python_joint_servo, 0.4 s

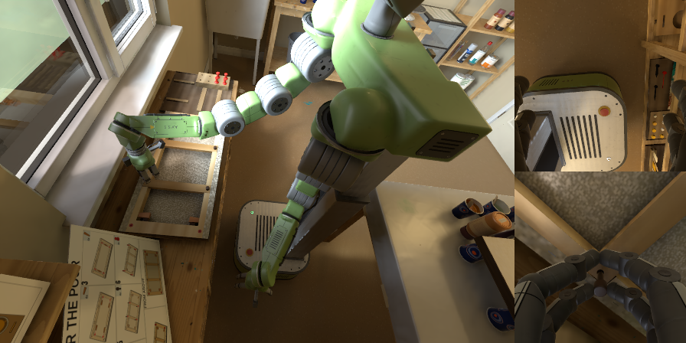R joints -24 42 11 49 133 129 22, 604 40 856, 0 -1 -100, -72 70 0, 0, tips 19 -7 146, 18 6 146, -18 13 147, -18 -14 146. L joints 66 -30 8 92 156 84 -97, 148 349 572, 0 0 -100, 99 -11 0, 126, tips 18 74 147, 18 -74 147, -18 -74 147, -18 74 147. Torso joints 688. Base. Camera 279 508 1636, -9 -57 -82, -99 -5 14
right.servo_j([-0.428, 0.730, 0.201, 0.862, 2.328, 2.249, 0.392])
right.gripper.move(0.000)
right.move_thumb(0.019, -0.007, 0.146)
right.move_index(0.018, 0.006, 0.146)
right.move_middle(-0.018, 0.013, 0.147)
right.move_ring(-0.018, -0.014, 0.146)
left.servo_j([1.153, -0.520, 0.145, 1.609, 2.720, 1.462, -1.688])
left.gripper.move(0.126)
left.move_thumb(0.018, 0.074, 0.147)
left.move_index(0.018, -0.074, 0.147)
left.move_middle(-0.018, -0.074, 0.147)
left.move_ring(-0.018, 0.074, 0.147)
torso.move(0.688)
base.move(0.000, 0.000, 0.000)

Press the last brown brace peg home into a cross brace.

right.servo_j([-0.427, 0.736, 0.179, 0.854, 2.353, 2.211, 0.416])
right.move_thumb(0.019, -0.005, 0.145)
right.move_index(0.018, 0.003, 0.144)
right.move_middle(-0.018, 0.007, 0.145)
right.move_ring(-0.018, -0.008, 0.145)
